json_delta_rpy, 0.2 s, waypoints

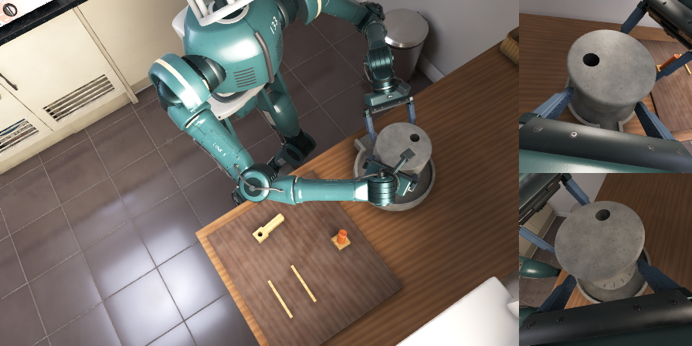R 547 70 166, -18 64 -75, 97 26 -1, 110. L 472 165 164, 62 -33 -71, -47 -88 0, 110. Base. Camera 712 -450 1274, -35 21 -91, 70 70 -11

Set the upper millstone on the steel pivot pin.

{"right": {"position": {"x": -11.4, "y": 16.7, "z": 10.4}, "rotation": {"roll": 3.0, "pitch": -0.3, "yaw": 2.1}}, "left": {"position": {"x": 3.0, "y": -13.3, "z": 10.4}, "rotation": {"roll": -1.7, "pitch": -2.6, "yaw": -2.8}}, "base": {"forward": 0.0, "left": -0.2, "turn_left": -0.1}}
